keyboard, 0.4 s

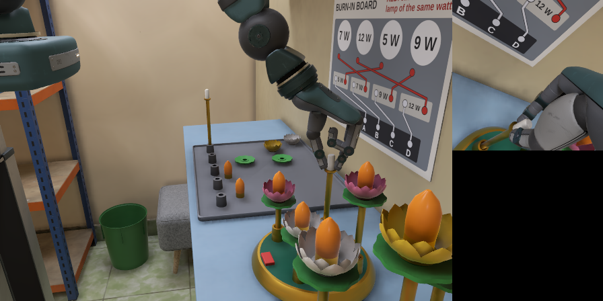R 170 232 532, 0 100 0, 96 0 -27, 2, tips 16 34 124, 16 56 126, 7 45 62. Base. Camera 1193, -1 36 93, 100 3 0

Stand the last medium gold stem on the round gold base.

> a1 f5 x2
